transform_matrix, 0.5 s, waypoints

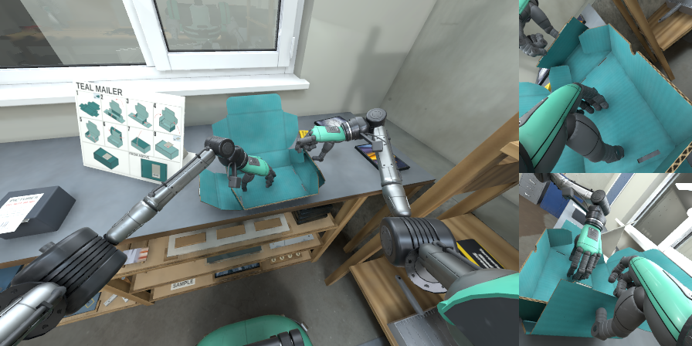R 564 -269 886, 10 43 -90, 22 87 44, 29, tips 16 16 107, 16 77 108, 6 43 74, -10 40 66, -21 39 60. L 537 -103 797, 11 -1 -99, -8 100 -2, 69, tips 16 -2 124, 20 -83 125, 4 -89 125, -12 -90 122, -28 -90 109. Base. Head -12 36. Camera 154 -17 1261, 68 -16 -71, -20 -98 3
right matrix: -0.971 0.217 0.099 0.564 0.239 0.873 0.426 -0.269 0.006 0.437 -0.899 0.886; gripper: 0.029; thumb: 0.016 0.016 0.107; index: 0.016 0.077 0.108; middle: 0.006 0.043 0.074; ring: -0.010 0.040 0.066; little: -0.021 0.039 0.060
left matrix: -0.991 -0.080 0.111 0.537 -0.081 0.997 -0.006 -0.103 -0.110 -0.015 -0.994 0.797; gripper: 0.069; thumb: 0.016 -0.002 0.124; index: 0.020 -0.083 0.125; middle: 0.004 -0.089 0.125; ring: -0.012 -0.090 0.122; little: -0.028 -0.090 0.109
base: 0.000 0.000 0.000
head: -0.202 0.634

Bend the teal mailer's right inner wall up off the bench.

right matrix: -0.965 0.246 0.093 0.567 0.263 0.881 0.395 -0.266 0.015 0.405 -0.914 0.896; thumb: 0.017 0.017 0.106; index: 0.015 0.078 0.108; middle: 0.006 0.044 0.074
left matrix: -0.991 -0.076 0.107 0.537 -0.077 0.997 -0.003 -0.102 -0.107 -0.011 -0.994 0.784; gripper: 0.068; thumb: 0.015 -0.005 0.125; index: 0.021 -0.087 0.125; middle: 0.004 -0.088 0.125; little: -0.028 -0.092 0.109
